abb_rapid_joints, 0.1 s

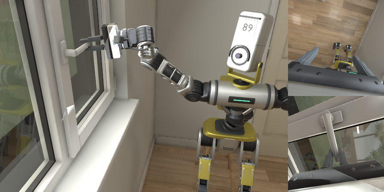R joints 152 45 -125 57 -143 92 -31, 439 -610 1447, 17 -97 -14, 0 -14 99, 17. L joints 166 17 -147 60 -24 115 -160, 376 222 1329, 0 0 -100, 0 -100 0, 110. Torso joints 370. Camera 1251 -241 1691, -87 -17 -45, -19 98 0
T_ROB_R: MoveAbsJ [151.9,44.8,-125.3,57.4,-143.4,92.1,-30.9], vmax, fine, tool0;
T_ROB_R: g_MoveTo 16.7;
T_ROB_L: MoveAbsJ [166.1,17.4,-146.5,60.2,-24.4,115.1,-160.1], vmax, fine, tool0;
T_ROB_L: g_MoveTo 110.0;
Set_torso [369.9];

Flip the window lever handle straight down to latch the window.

T_ROB_R: MoveAbsJ [151.6,45.4,-125.4,57.5,-143.6,91.5,-30.6], vmax, fine, tool0;
T_ROB_R: g_MoveTo 0.2;
T_ROB_L: MoveAbsJ [166.0,17.2,-146.5,60.0,-24.4,115.2,-160.1], vmax, fine, tool0;
